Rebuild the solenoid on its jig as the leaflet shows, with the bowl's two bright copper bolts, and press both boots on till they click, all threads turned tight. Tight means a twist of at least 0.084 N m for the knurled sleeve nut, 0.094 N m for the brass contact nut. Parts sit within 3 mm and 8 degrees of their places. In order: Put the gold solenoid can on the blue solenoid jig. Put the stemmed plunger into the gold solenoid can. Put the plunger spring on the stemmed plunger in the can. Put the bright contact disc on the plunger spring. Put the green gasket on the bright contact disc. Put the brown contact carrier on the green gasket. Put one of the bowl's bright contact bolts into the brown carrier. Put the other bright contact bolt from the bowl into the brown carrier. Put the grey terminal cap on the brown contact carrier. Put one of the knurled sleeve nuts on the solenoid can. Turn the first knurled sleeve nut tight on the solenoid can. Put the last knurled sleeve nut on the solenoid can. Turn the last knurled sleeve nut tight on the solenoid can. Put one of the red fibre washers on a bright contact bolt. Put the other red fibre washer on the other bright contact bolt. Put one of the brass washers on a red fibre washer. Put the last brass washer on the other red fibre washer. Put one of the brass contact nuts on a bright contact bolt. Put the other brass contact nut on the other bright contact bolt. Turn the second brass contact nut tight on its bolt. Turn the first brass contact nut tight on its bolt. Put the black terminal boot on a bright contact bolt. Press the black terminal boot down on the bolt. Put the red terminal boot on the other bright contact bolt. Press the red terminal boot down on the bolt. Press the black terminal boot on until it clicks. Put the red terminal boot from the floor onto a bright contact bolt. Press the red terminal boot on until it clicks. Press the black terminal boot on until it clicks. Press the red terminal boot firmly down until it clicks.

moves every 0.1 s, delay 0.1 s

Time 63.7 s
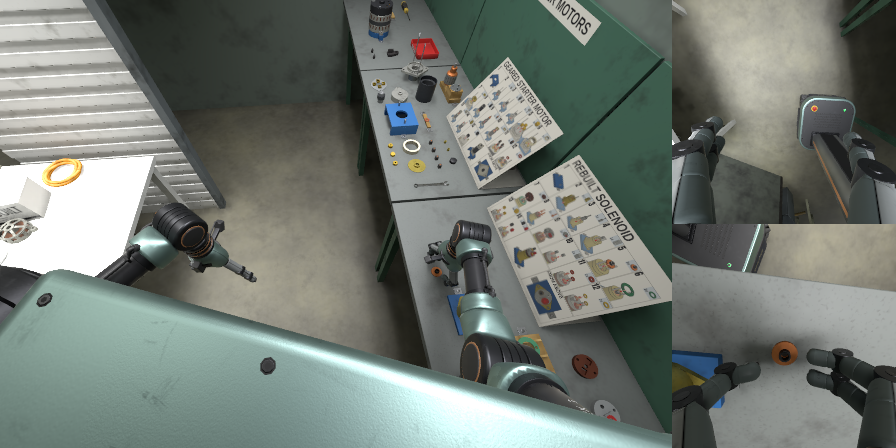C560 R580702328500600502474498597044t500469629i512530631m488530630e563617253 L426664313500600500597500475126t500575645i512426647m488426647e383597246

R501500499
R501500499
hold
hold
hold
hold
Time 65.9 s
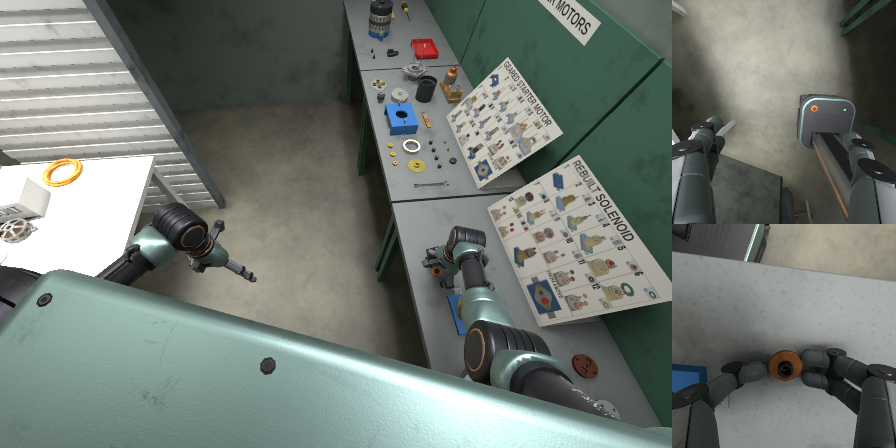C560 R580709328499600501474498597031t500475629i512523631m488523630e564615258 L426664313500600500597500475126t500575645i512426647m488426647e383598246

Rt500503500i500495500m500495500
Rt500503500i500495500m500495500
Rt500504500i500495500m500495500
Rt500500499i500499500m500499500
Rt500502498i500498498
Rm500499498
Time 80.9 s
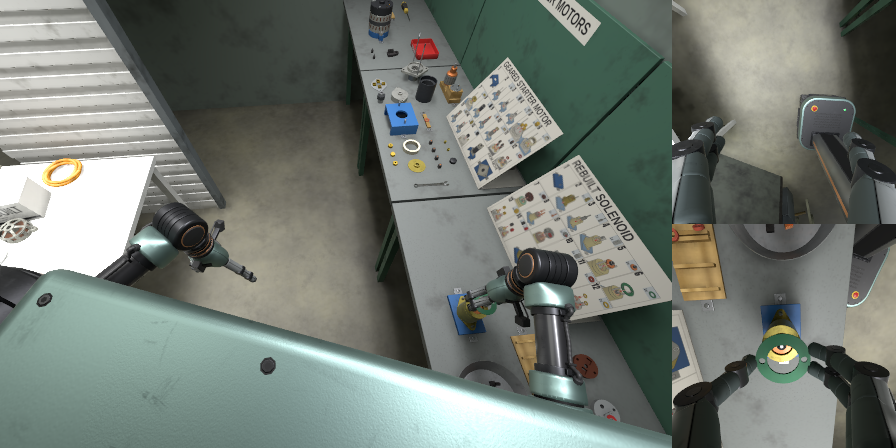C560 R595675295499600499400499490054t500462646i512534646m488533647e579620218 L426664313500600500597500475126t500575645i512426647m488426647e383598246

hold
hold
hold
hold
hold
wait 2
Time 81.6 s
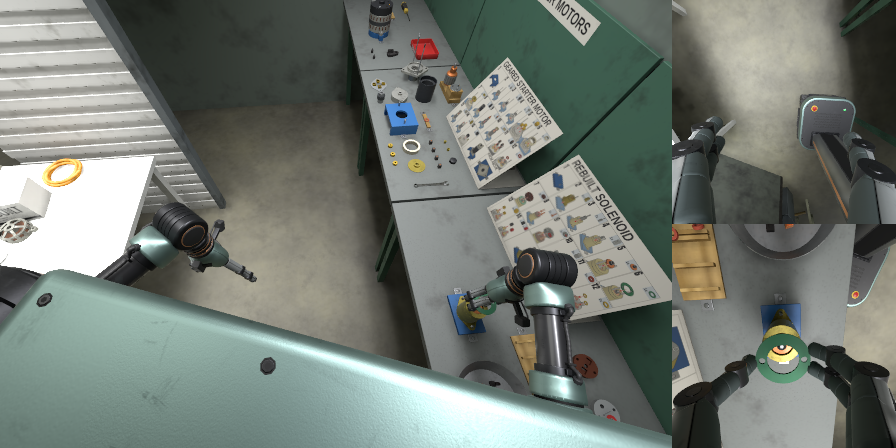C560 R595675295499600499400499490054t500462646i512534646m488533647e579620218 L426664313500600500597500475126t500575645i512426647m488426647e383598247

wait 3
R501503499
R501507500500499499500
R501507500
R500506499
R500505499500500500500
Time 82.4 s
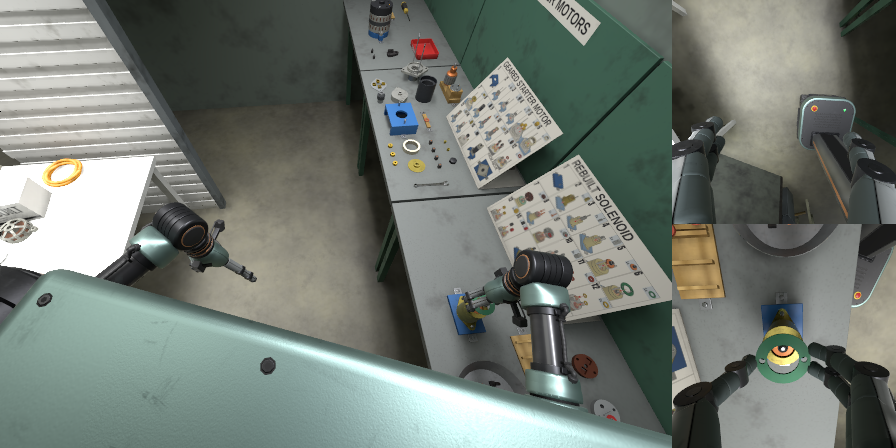C560 R595678296500600499401500489054t500462646i512534646m488533647e578621218 L426664313500600500597500475126t500575645i512426647m488426647e383598246

R500505499
R501508499
R500511499
R500513499
R500512499
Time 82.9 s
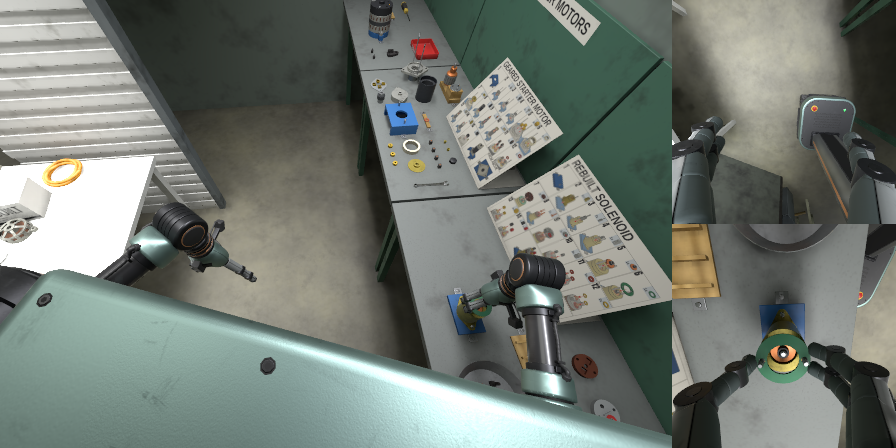C560 R596683296500600499401500489054t500462646i512534646m488533647e577621219 L426664313500600500597500475126t500575645i512426647m488426647e383598247

R500509499
R500506499
hold
hold
hold
Rt500504500i500497500m500497500
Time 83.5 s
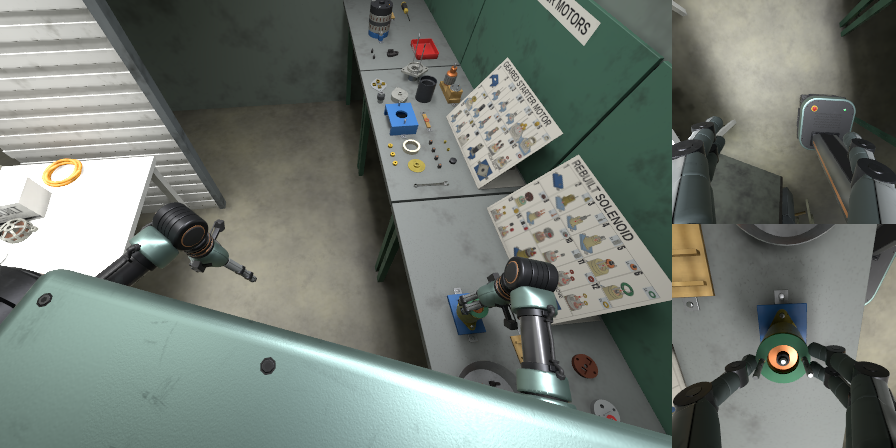C560 R596686296500600499401500489055t500461646i512534647m488533647e576621220 L426664313500600500597500475126t500575645i512426647m488426647e383598247

Rt500499500i500499500m500499500
Rt500498500i500502500m500502500
Rt500497500i500503500m500503500
Rt500497500i500504500m500504500
Rt500494500i500508500m500508500
Rt500497500
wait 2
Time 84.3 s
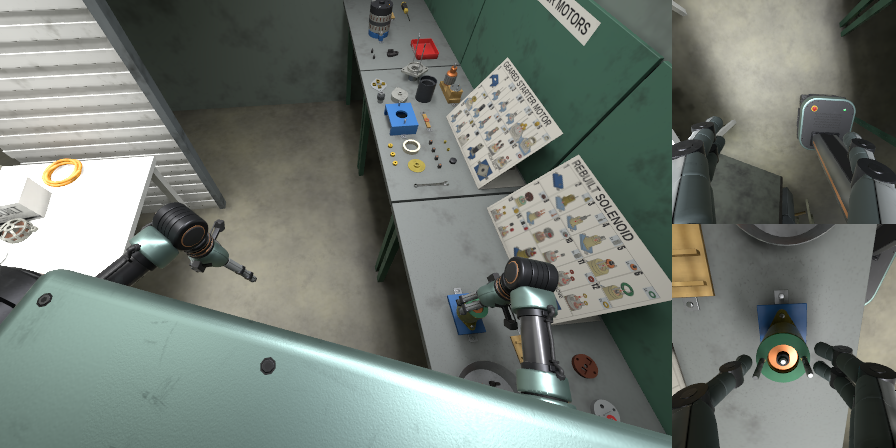C560 R596686296500600499401500489069t500456646i512543647m488542647e576621220 L426664313500600500597500475126t500575645i512426647m488426647e383598247

hold
Rm500501500
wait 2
R500493499
R501484498
R506474496500502500500
R514468492500505500500
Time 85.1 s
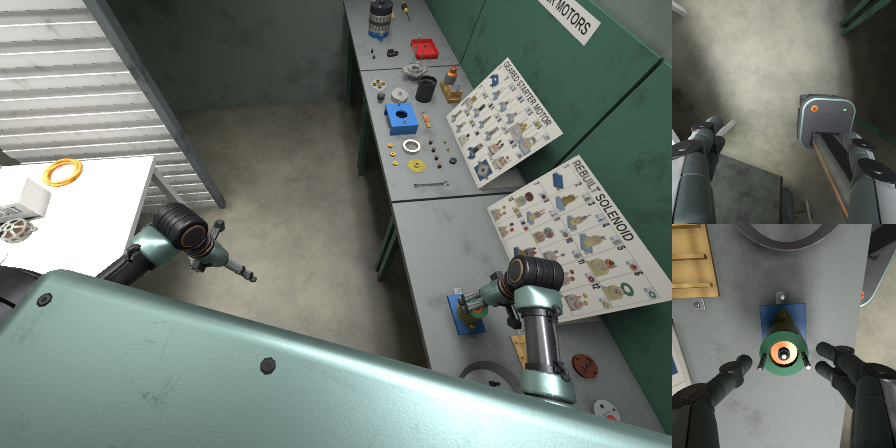C560 R597680295500600499400500491070t500456646i512543647m488543647e579621218 L426664313500600500597500475126t500575645i512426647m488426647e383598246

R530471484500509500500
R545480478500513501500
R552493475500515501500
R553504474500516501500
R551514475501516500500
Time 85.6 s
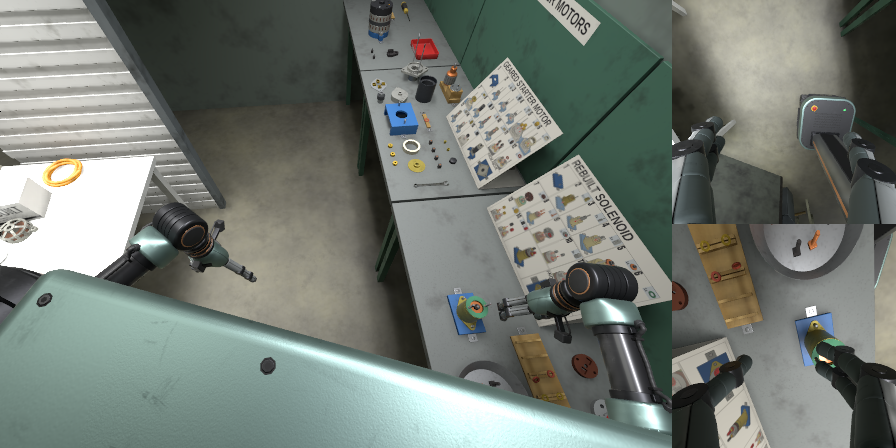C559 R616672286499600499401499511070t500456646i512543647m488543647e600610209 L426664313500600500597500475126t500575645i512426647m488426647e383598247

R550520475501515500500
R548523476500515500500
R547524476500515499500
R549525476500515499500
R549524476501515500500
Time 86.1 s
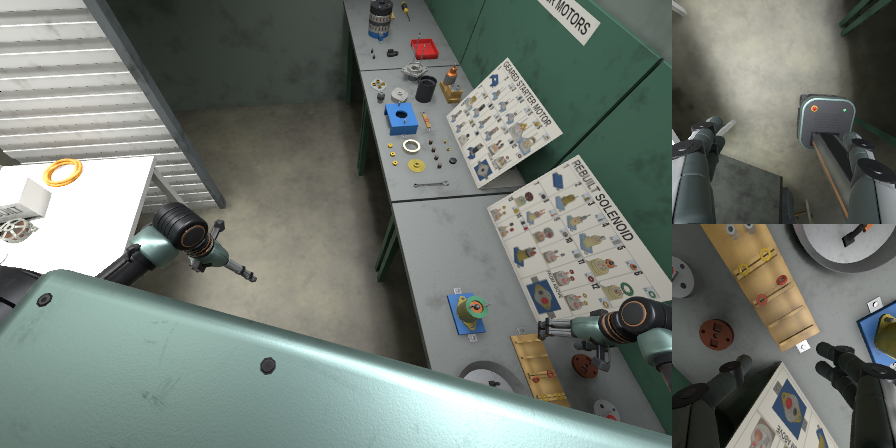C559 R647685271499600500410499543070t500456646i512543647m488543647e613598206 L426664313500600500597500475126t500575645i512426647m488426647e383598247

R545522477501514500500
R543521478500513499500
R535518482500510499500
R525514487500508499500
R514510492500505499500
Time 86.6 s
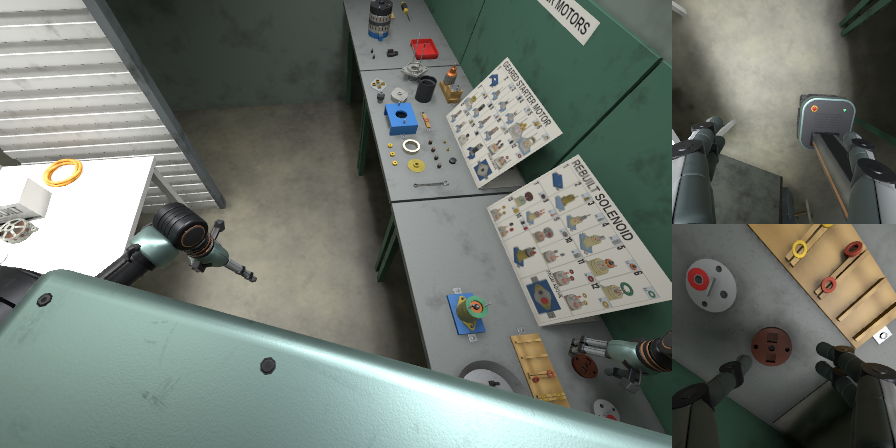C559 R668696261498600501421498562070t500456646i512543647m488543647e614599217 L426664313500600500597500475126t500575645i512426647m488426647e383598247

R505508496
hold
hold
R500499499
hold
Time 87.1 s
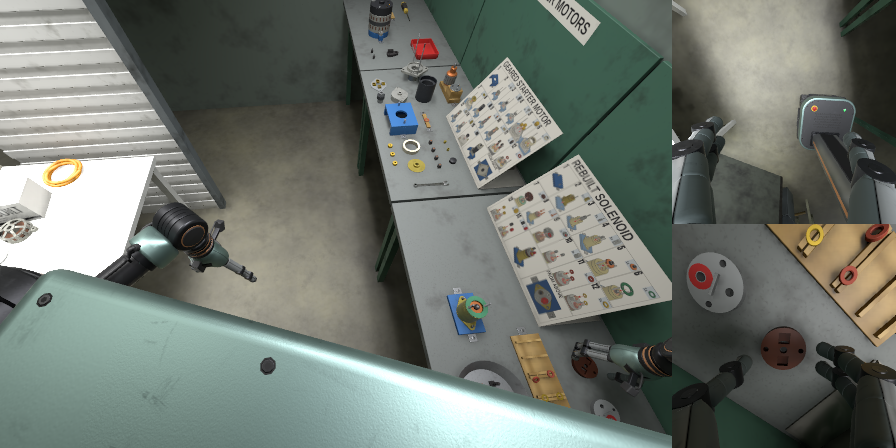C559 R669699260499600501422498563070t500456646i512543647m488543647e614599220 L426664313500600500597500475126t500575645i512426647m488426647e383598247

hold
R499499499
hold
R499502499
R499507498
R499510498
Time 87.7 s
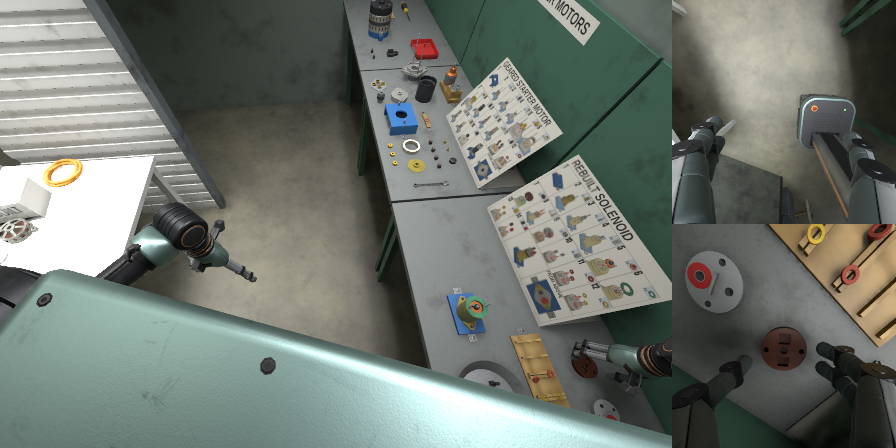C559 R669700260499600501422499563070t500456646i512543647m488543647e614600222 L426664313500600500597500475126t500575645i512426647m488426647e383598247

R499511499
R499510499
R499507499
R499504499
hold
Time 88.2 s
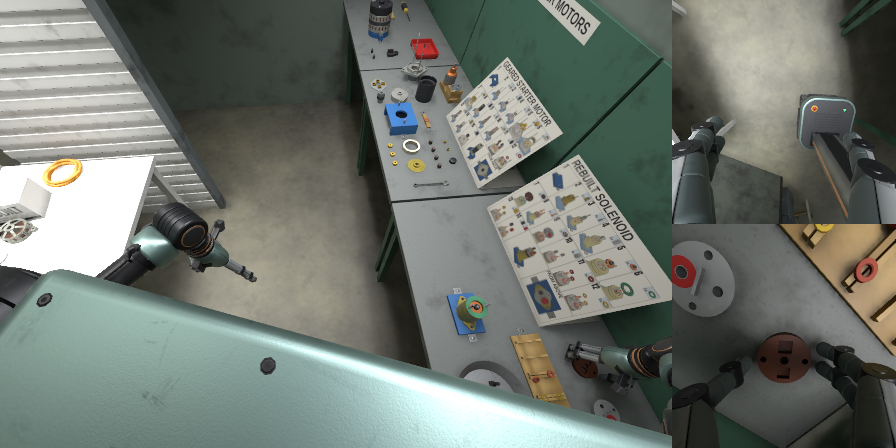C560 R669705260499600501422499563069t500456646i512543647m488543647e613601228 L426664313500600500597500475126t500575645i512426647m488426647e383598246

hold
hold
Rt500504500i500496500m500496500
Rt500505500i500495500m500495500
Ri500495500
Rt500505500i500495500m500495500
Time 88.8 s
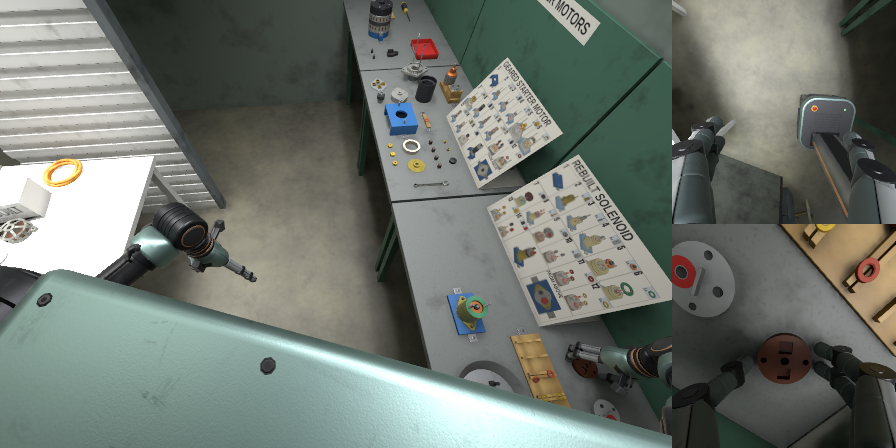C559 R669705260499600501422499563063t500459646i512539647m488539647e613601228 L426664313500600500597500475126t500575645i512426647m488426647e383598247

Rt500505500i500495500m500495500
Rt500505500i500495500m500495500
Rt500505500i500495500m500495500
Rt500505500i500495500m500495500
Rt500501500i500499500m500499500
Rt500505499i500498499m500498499
hold
Rm500497499
Ri500497500m500497500
R499500500500500501500
hold
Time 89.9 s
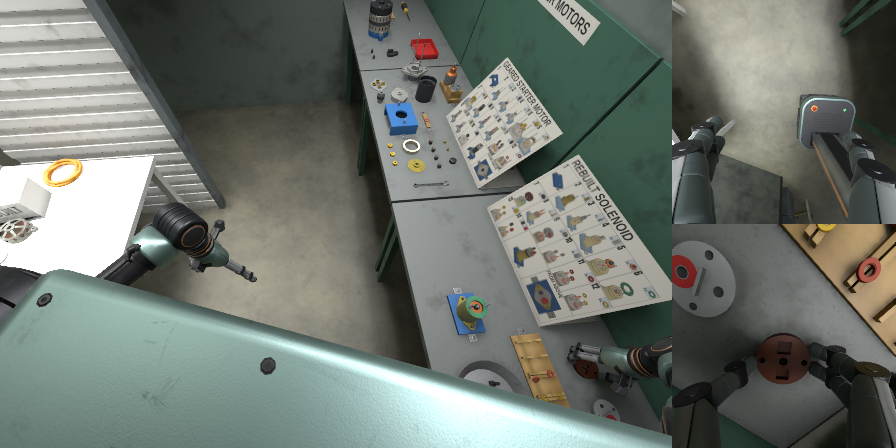C559 R669705260499600501422499563055t500462645i512534646m488534646e613600229 L426664313500600500597500475126t500575645i512426647m488426647e383598247

hold
R498495500
R496489501500499500500
R488483504500496500500
R478481508501493500500
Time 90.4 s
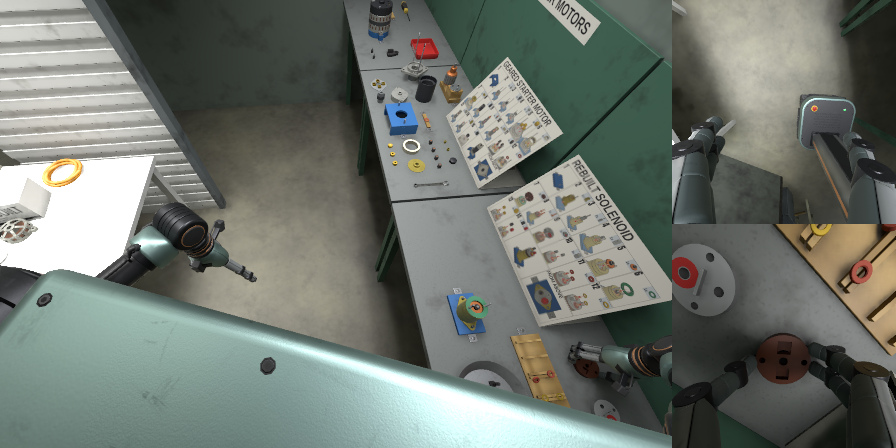C560 R668702260499600500421499562055t500462645i512534647m488534647e613601221 L426664313500600500597500475126t500575645i512426647m488426647e382598246

R470478513501489500500
R463476517500486500500
R459473519500485500500
R456472520500485501500
R455472521500484501500
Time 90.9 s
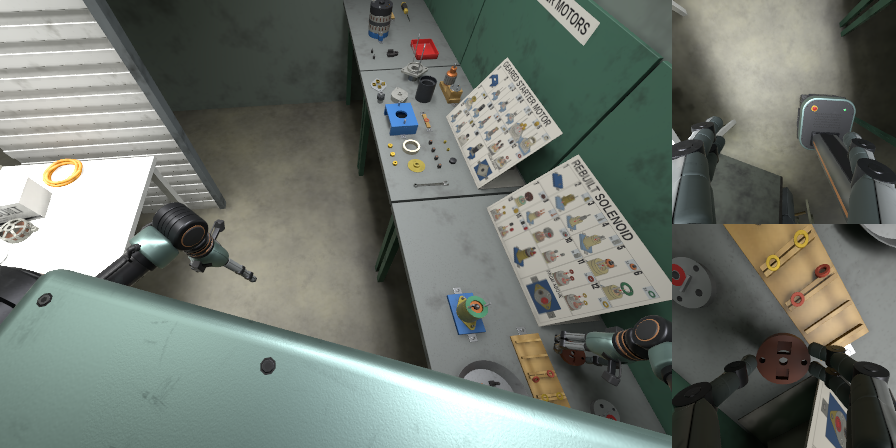C559 R649690269499600500409500542055t500462645i512534647m488534647e612600206 L426664313500600500597500475126t500575645i512426647m488426647e383598247

R455473522501483500500
R454476522501483500500
R453480522500484501500
R451484523500484501500
R451487523500484500500
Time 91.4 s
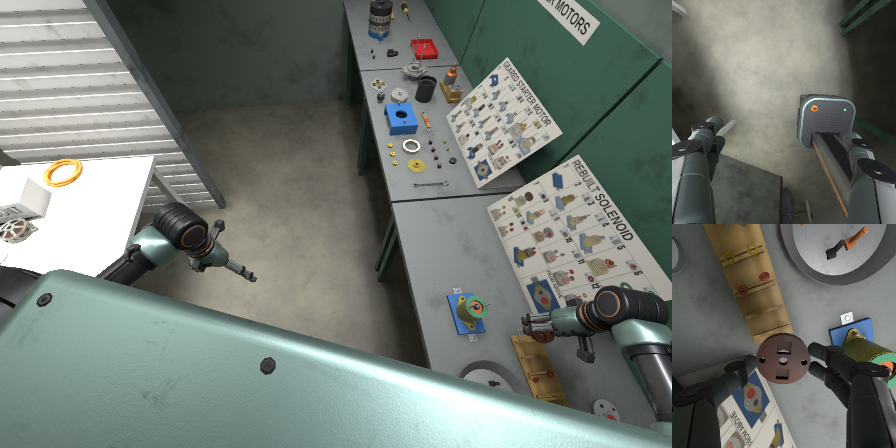C559 R627678280499600500401499514055t500462645i512534647m488534647e607604205 L426664313500600500597500475126t500575645i512426647m488426647e383598247

R452489523500484500500
R455490521500485500500
R460491518500487500500
R466493515500490501500
R477497510500493501500
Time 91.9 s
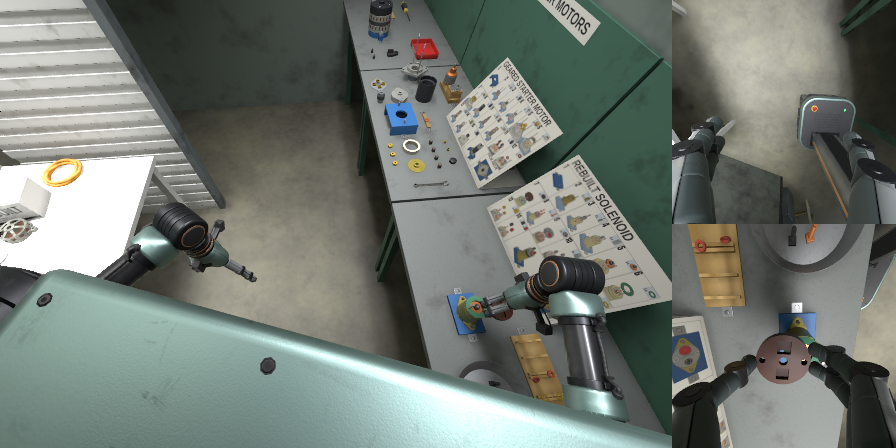C560 R600672293499600500401499484055t500462645i512534647m488534647e584619216 L426664313500600500597500475126t500575645i512426647m488426647e383598246

R489502505500496500500
R497504501
hold
hold
hold
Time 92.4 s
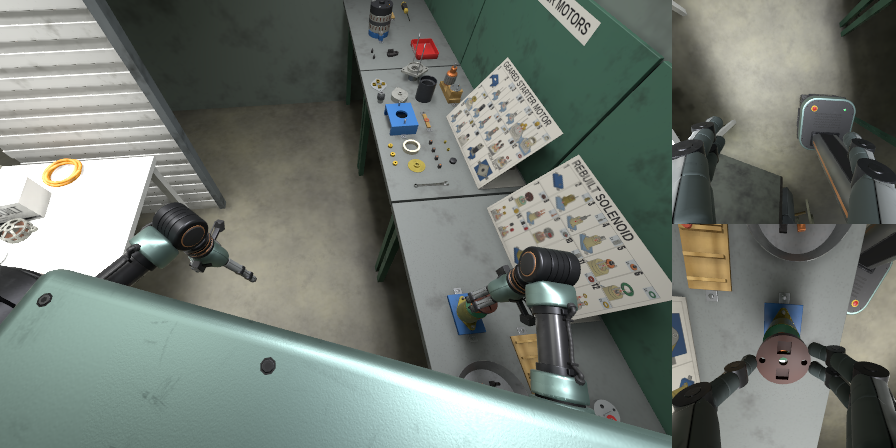C560 R595673295499600499402499479055t500462645i512534647m488534647e579620218 L426664313500600500597500475126t500575645i512426647m488426647e383598246

hold
hold
hold
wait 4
R501504498
R502508498500501501500
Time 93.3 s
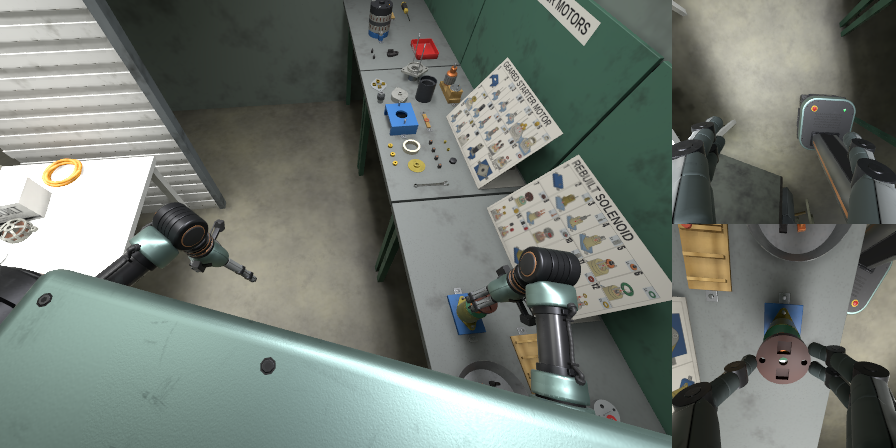C560 R595674295499600500402499479055t500462645i512534647m488534647e579620218 L426664313500600500597500475126t500575645i512426647m488426647e383598247

R501508498
R501506499
R500507499
R500509499
R500512499
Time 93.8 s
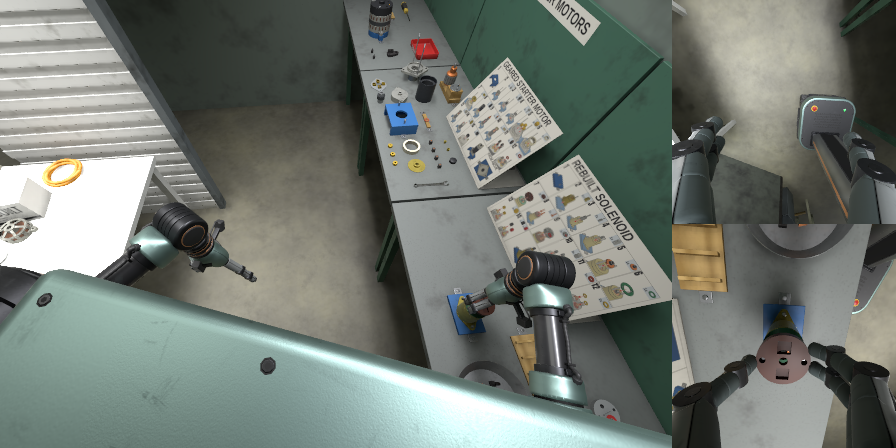C560 R596679295498600499402498480055t500462645i512534647m488534647e579620218 L426664313500600500597500475126t500575645i512426647m488426647e383598247

R500514499
R500512499
R500508499
hold
hold
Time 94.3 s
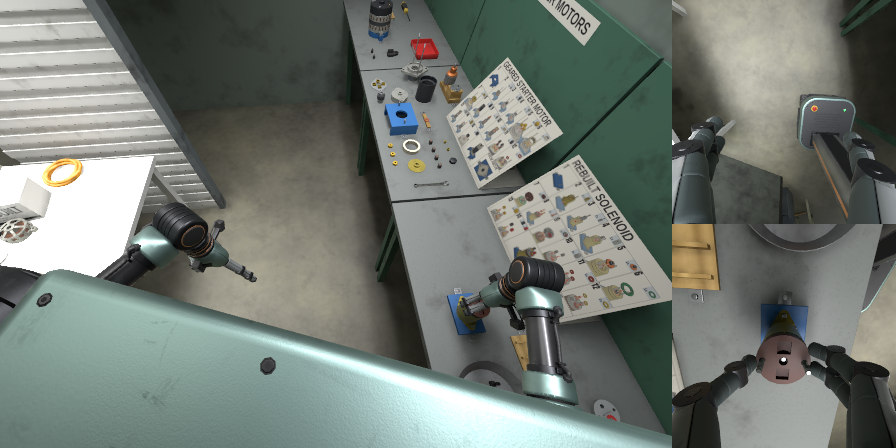C560 R596684295498600499402498480055t500462645i512534647m488534647e577621219 L426664313500600500597500475126t500575645i512426647m488426647e383598247

hold
Rt500502500i500498500m500498500
Rt500499500i500499500m500499500
Rt500498500i500502500m500502500
Rt500497500i500503500m500503500
Rt500496500i500505500m500505500
Rt500496500i500507500m500507500
Ri500506500
hold
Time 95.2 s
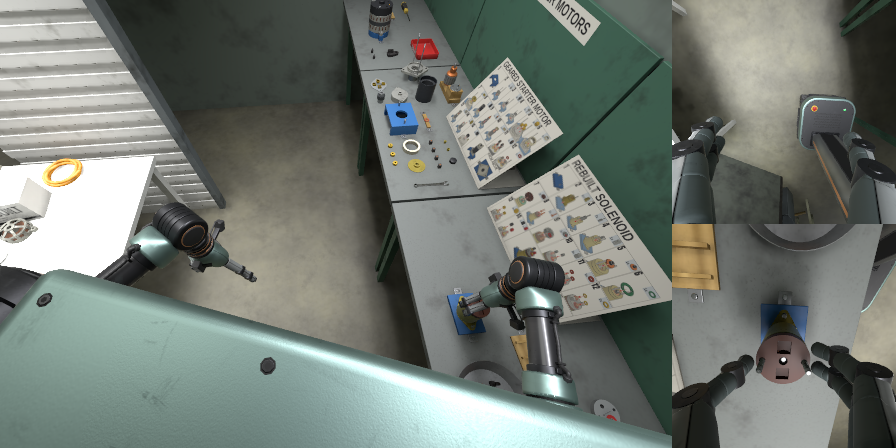C560 R596684295498600499402498480066t500457645i512540647m488540647e577621219 L426664313500600500597500475126t500575645i512426647m488426647e383598247

hold
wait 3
R500497498
R500494498
R500495499
hold
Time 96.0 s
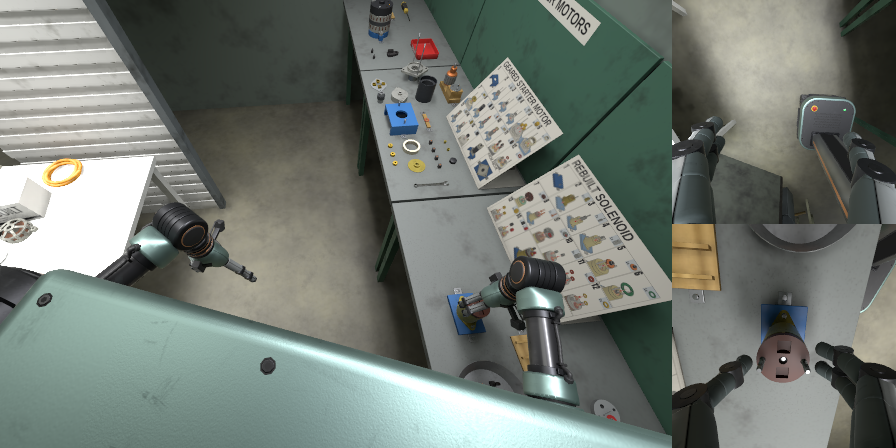C560 R596683295498600499402498480069t500456645i512542647m488542647e578621218 L426664313500600500597500475126t500575645i512426647m488426647e383598247

hold
R500499499
R500498499t500505500i500496500m500496500
R500494499t500512500i500488500m500488500
R500488498t500512500i500488500m500488500
R500479496500501500500t500512500i500488500m500488500
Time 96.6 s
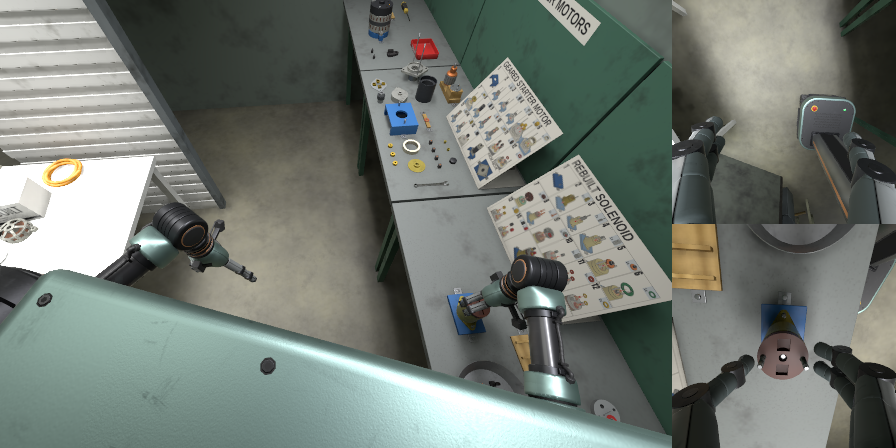C560 R596681295498600499402498480055t500463645i512536647m488536647e578621218 L426664313500600500597500475126t500575645i512426647m488426647e383598247

R500475492500504500500t500505500i500488500m500488500
R501489476500512501500t500498500i500488500m500488500
R501507459499521502500t500501500i500499500m500499500
R501516450499526502500t500507499i500499499m500499499
R501518450500526502500t500503500i500496500m500496500
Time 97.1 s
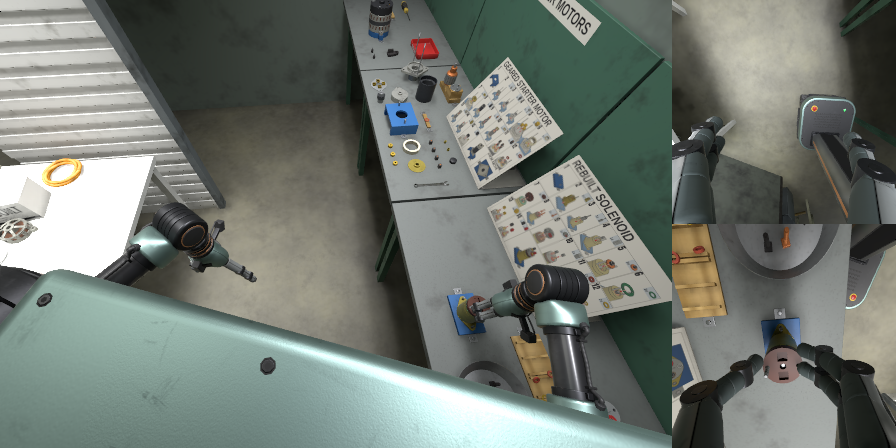C560 R596677282497600499400497503037t500469646i512523647m488523647e586615201 L426664313500600500597500475126t500575645i512426647m488426647e383598246

R501518450500526503500t500509500i500495500
R501518450499527503500t500504500
R501516455499524502500t500505500i500496500m500496500
R501515460499522502500t500505500
R501512467499518502500i500498500
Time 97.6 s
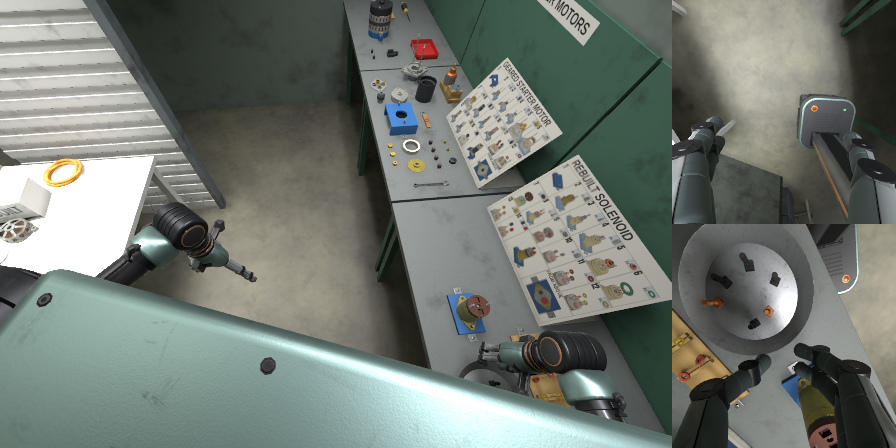C559 R596687257493600501413494549023t500478645i512518647m488518647e595600181 L426664313500600500597500475126t500575645i512426647m488426647e383598247

R501510476499513501500t500502499i500498499m500498499
R500508487499507501500t500503499i500497499m500497499
R500507495t500501500i500501500m500501500
R500504499500500500500i500501501m500501501
hold
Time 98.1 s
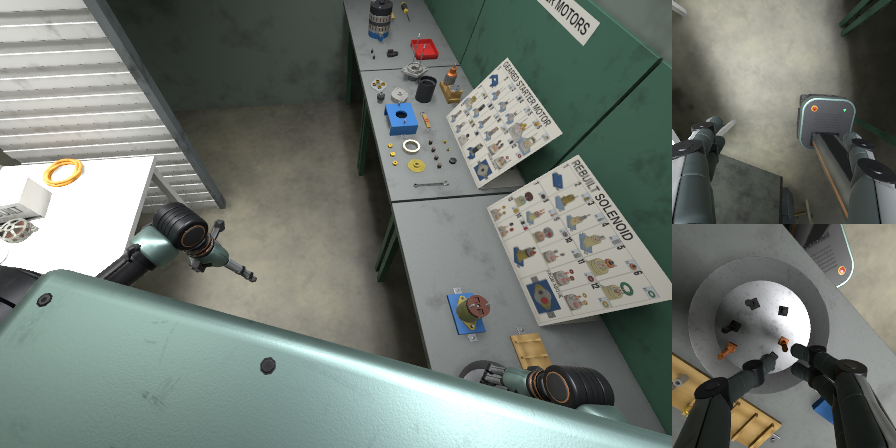C559 R596692248491600501422493563016t500482645i512516646m488515646e596597177 L426664313500600500597500475126t500575645i512426647m488426647e383598247

hold
hold
R500503500500510500500
R500507501500518500500
R500511501500515500500
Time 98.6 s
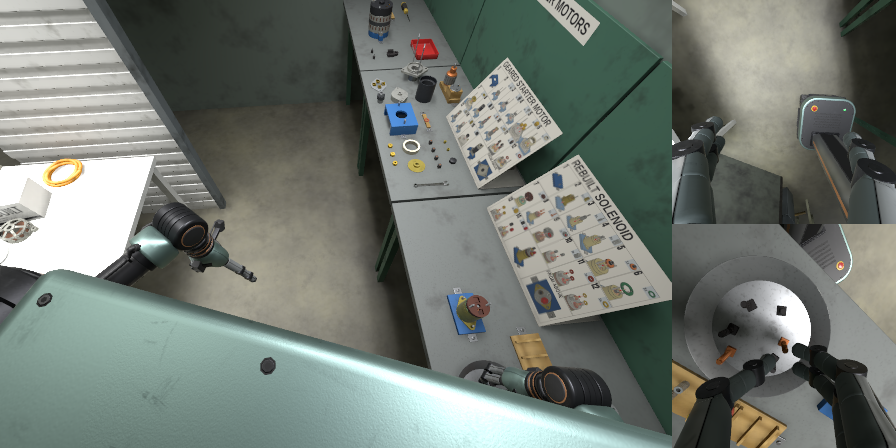C559 R596693248491600501429493570017t500482645i512517647m488517647e595598177 L426664313500600500597500475126t500575645i512426647m488426647e383598247

R500514501500508500500
R499512500
R499507500
R500503500
hold
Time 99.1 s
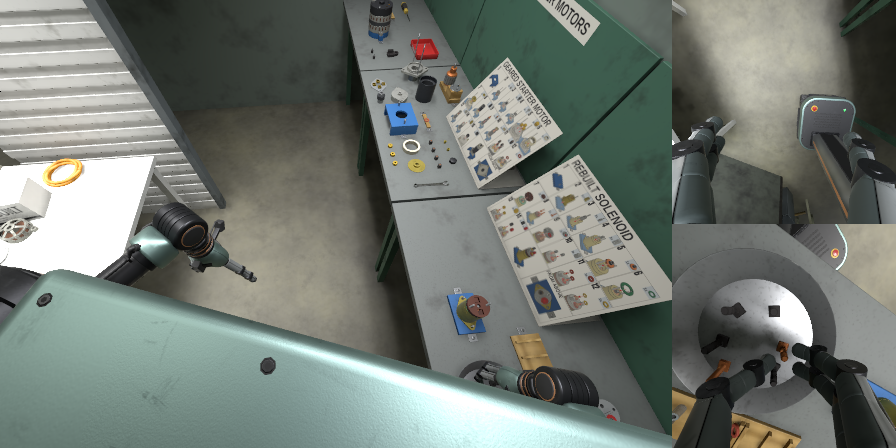C559 R596699249491600502437493577017t500482645i512517647m488517647e590602179 L426664313500600500597500475126t500575645i512426647m488426647e383598247

R500500499
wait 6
R501499500501501500500
hold
hold
hold
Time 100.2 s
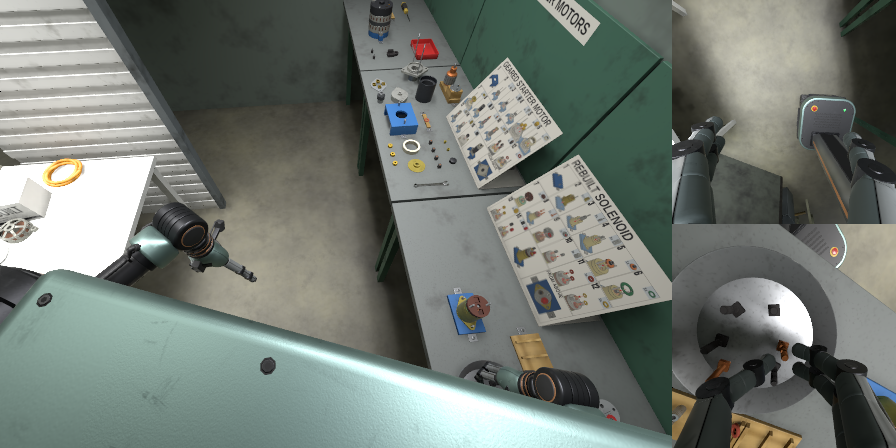C559 R596699249491600503438492578017t500482645i512517647m488517647e591602178 L426664313500600500597500475126t500575645i512426647m488426647e383598247

Rt500504500i500494499m500494499
hold
Rt500504501i500494500m500494500
Rt500504500i500495500m500495500
Rt500505500i500496500m500495500
Rt500505500i500495500m500495500
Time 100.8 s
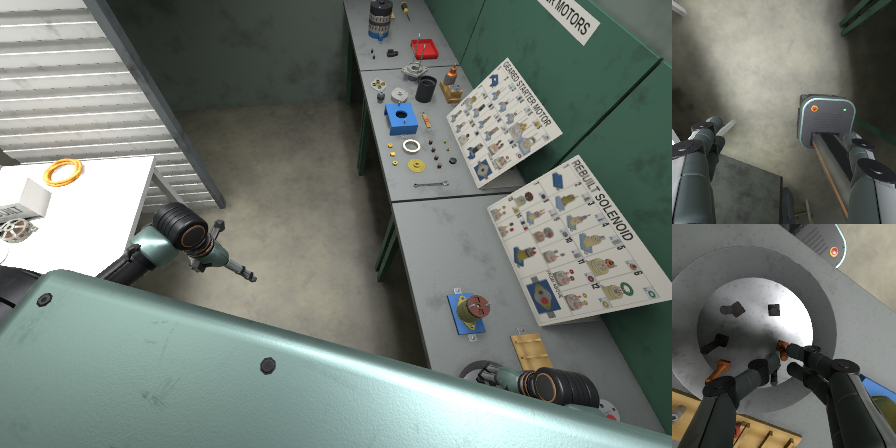C559 R596699249492600503438492578003t500488645i512509647m488509647e591602178 L426664313500600500597500475126t500575645i512426647m488426647e383598247

Rt500505500i500495500m500495500
Rt500502499i500498499m500499499
Rt500502498i500498498m500499499
hold
Rt500505499i500495499m500498500
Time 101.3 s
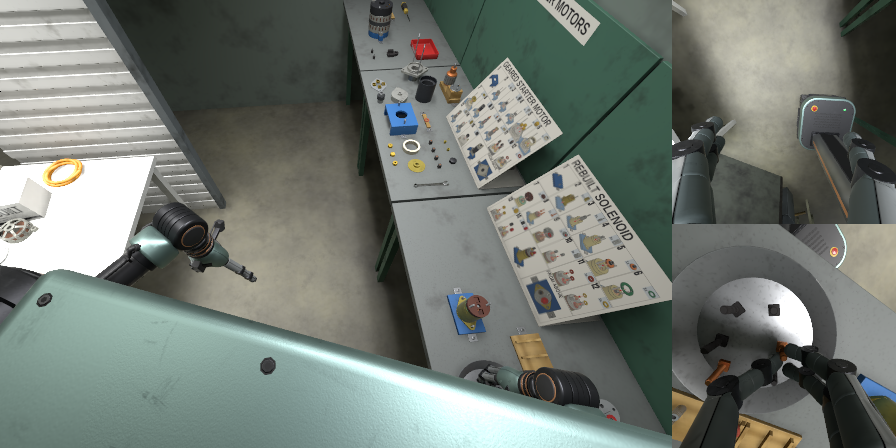C559 R596699249492600503438492578000t500490645i512509647m488505646e591602178 L426664313500600500597500475126t500575645i512426647m488426647e383598247

R500500500t500504499
hold
hold
hold
hold
hold
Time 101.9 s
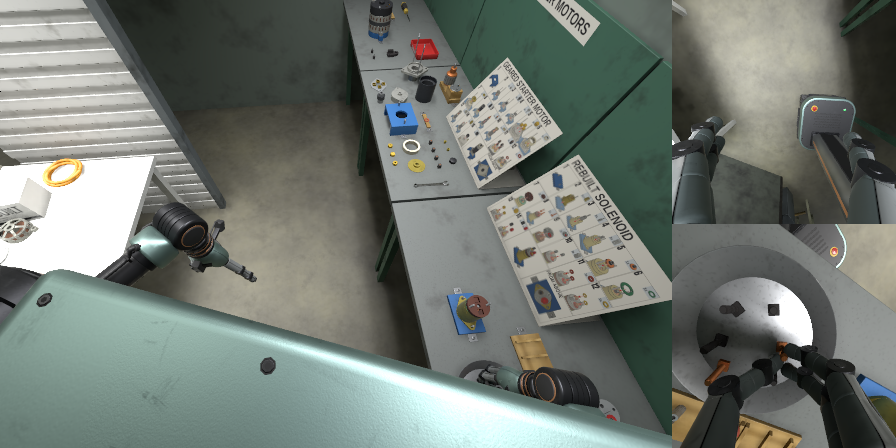C559 R597699249491600503438492578000t500491645i512508647m488503646e591602178 L426664313500600500597500475126t500575645i512426647m488426647e383598247

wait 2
R499494500
R499487501500503500500
R500480510499515499500
R500477519499528499500
R500476526499539499500
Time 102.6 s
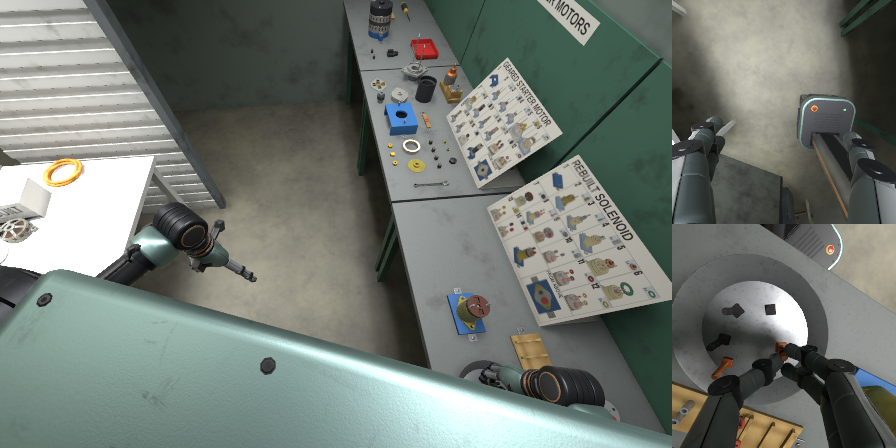C559 R596694251492600503445493583000t500491645i512508648m488503646e593600178 L426664313500600500597500475126t500575645i512426647m488426647e383598247

R500478530500545499500
R500478532500548500500t500503499i500494497
R499478532501548500500
R499479531502548500500
R500479531502548501500
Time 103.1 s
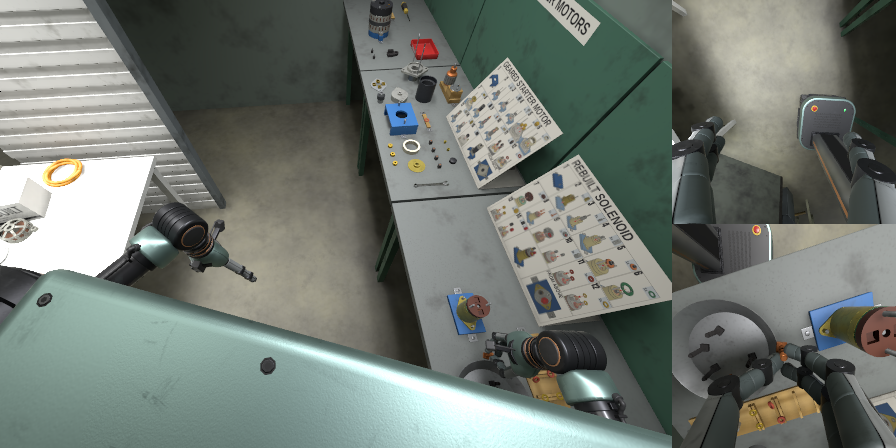C559 R596680269499600508534493594000t500491646i512508647m488503646e591607188 L426664313500600500597500475126t500575645i512426647m488426647e383598247

R500480531503547501500
R499482532503547501500
R499490530503543502500
R500496527504537502500
R500502517503523501500
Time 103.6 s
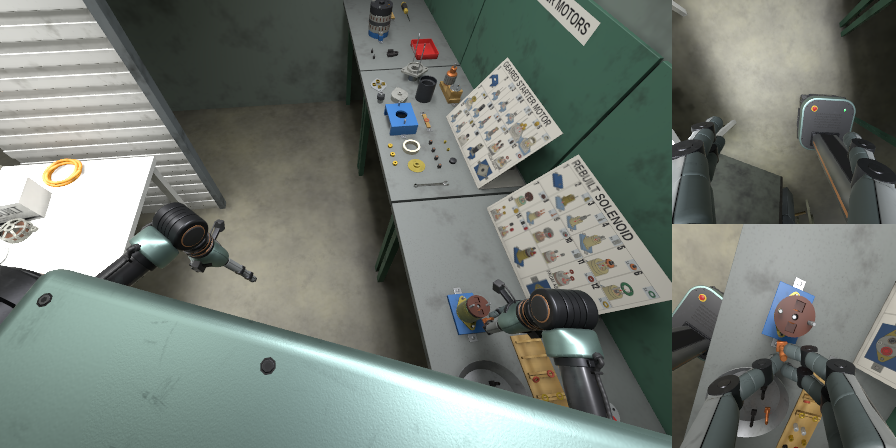C559 R596672286505599511593491536000t500491646i512508647m488503646e583616202 L426664313500600500597500475126t500575645i512426647m488426647e383598247

R500505506501509500500
hold
R500501498
R500500498500500500500
hold
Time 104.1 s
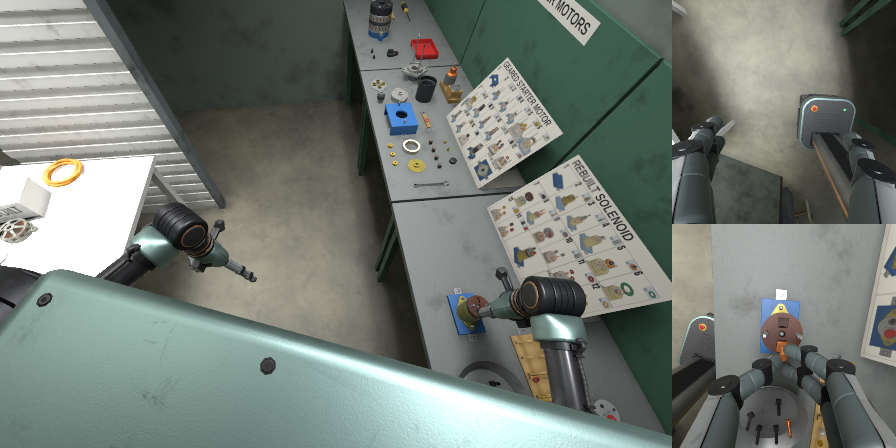C559 R596674289506599512597491522000t500491646i512508647m488503646e581618204 L426664313500600500597500475126t500575645i512426647m488426647e383598247

hold
hold
hold
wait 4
R501499499
hold
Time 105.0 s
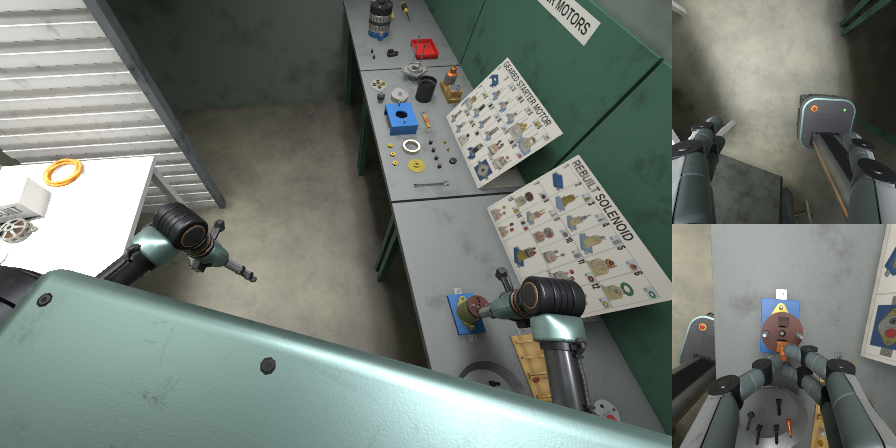C560 R597674289506599512597491522000t500491646i512508647m488503646e581618204 L426664313500600500597500475126t500575645i512426647m488426647e383598247

R500499499
hold
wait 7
R500501500498503500500
R500504500496505501500
R500505500
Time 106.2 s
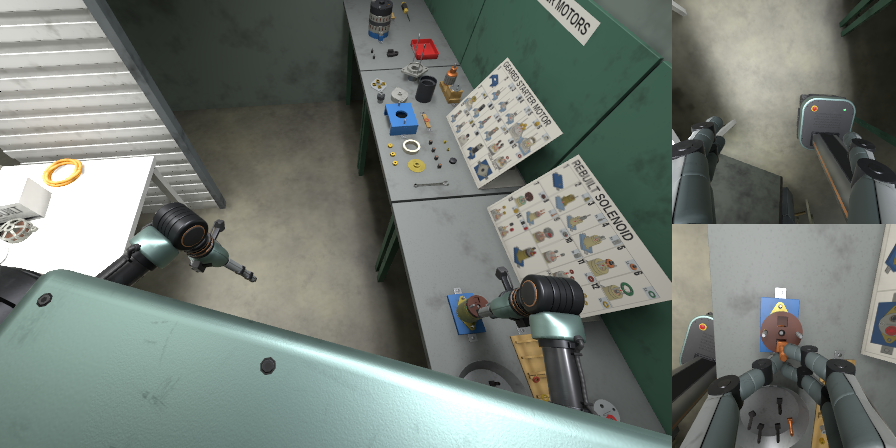C559 R597675289506599509598492518000t500491646i512508647m488503646e580619206 L426664313500600500597500475126t500575645i512426647m488426647e383598247

R500505500
R500505499
R500504499500501500500
hold
hold
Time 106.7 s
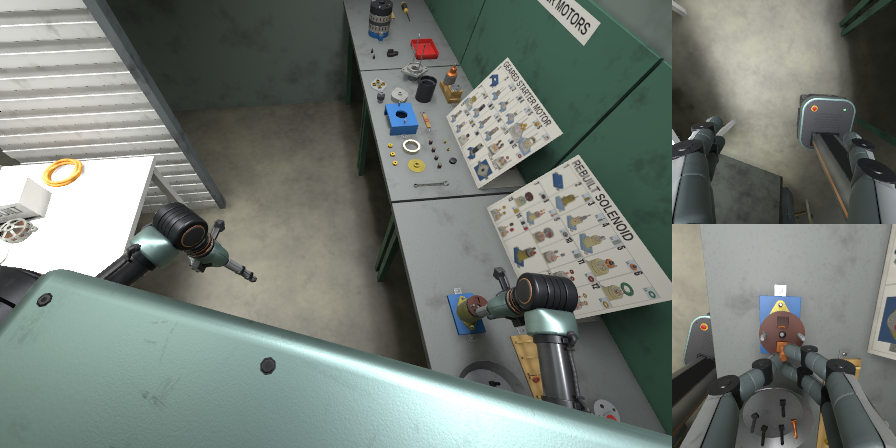C559 R596677290506600508598493517000t500491646i512508647m488503646e579619207 L426664313500600500597500475126t500575645i512426647m488426647e383598247

hold
Rt500502500i500497499
Rt500501500i500499500
Rt500499500i500502500m500502500
Rt500497500i500503500m500503500
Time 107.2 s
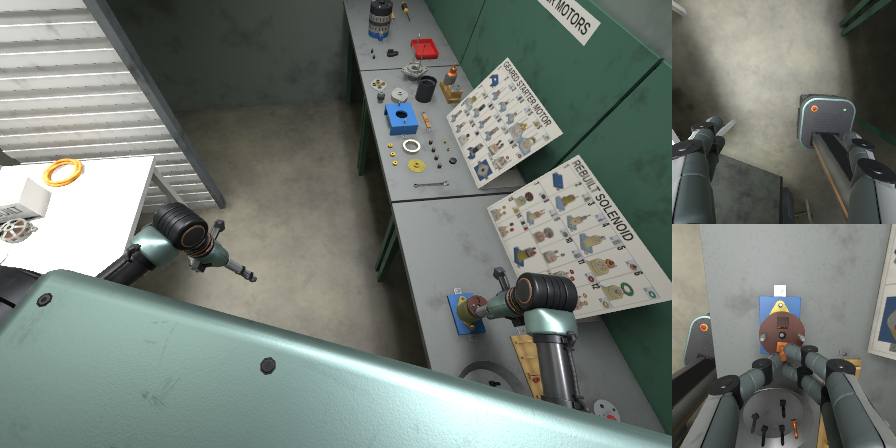C559 R596677290506600508598493517000t500490646i512509648m488503646e579619207 L426664313500600500597500475126t500575645i512426647m488426647e383598247

R500500499t500496499i500504499m500505500
Rt500492499i500507499m500510500
Rt500495500m500510501
Rt500497500i500504500
hold
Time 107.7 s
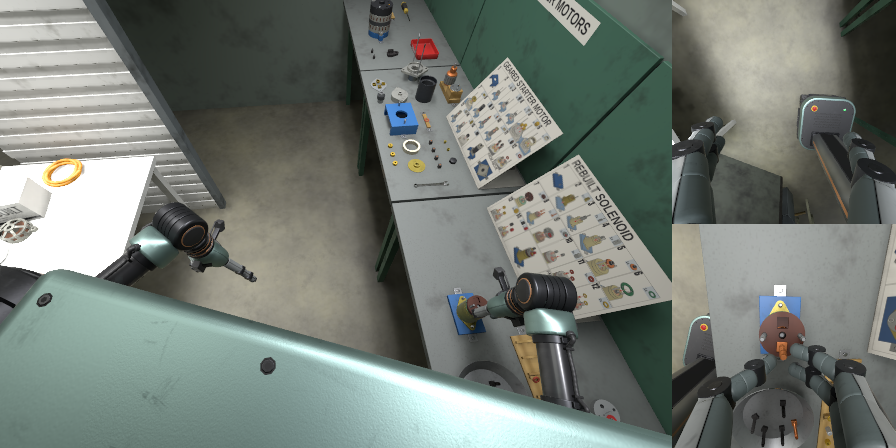C560 R596677290506600508598493517015t500483646i512516646m488514646e579619207 L426664313500600500597500475126t500575645i512426647m488426647e383598247

hold
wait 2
R500493499t500499500m500501500
R501488497500498500500
R504491486499490500500
R508498473499480500500
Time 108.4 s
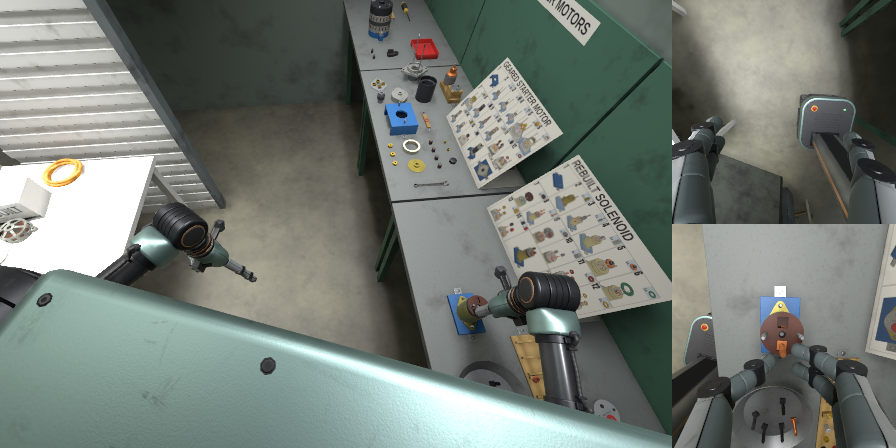C560 R597674289506600508598493520017t500482646i512516646m488516647e582617204 L426664313500600500597500475126t500575645i512426647m488426647e383598246

R513506460499470500500
R516513452499463500500
R517516449499460500500
R516516449499460500500
R516516449500459500500
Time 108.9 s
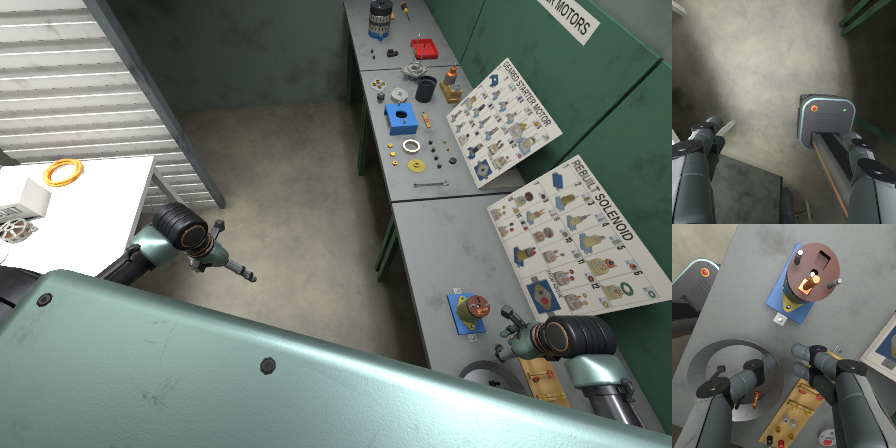C559 R604680266501600508567494574017t500482646i512516646m488516647e603597183 L426664313500600500597500475126t500575645i512426647m488426647e383598247

R515515451500461501500
R515514452500462500500
R514513457501465500500
R511511465501472500500
R508509474501479500500
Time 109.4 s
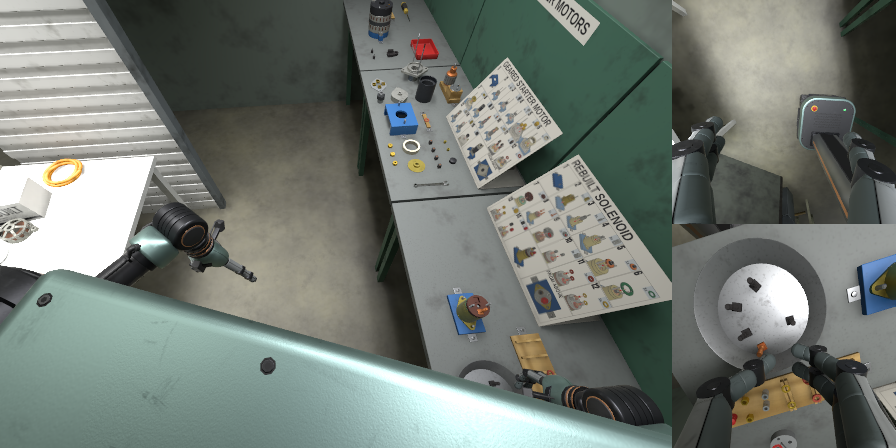C559 R612688240495600507503493600017t500482646i512516646m488516647e616575178 L426664313500600500597500475126t500575645i512426647m488426647e383598247

R504508485500488500500
R502507494500495500500
hold
hold
hold
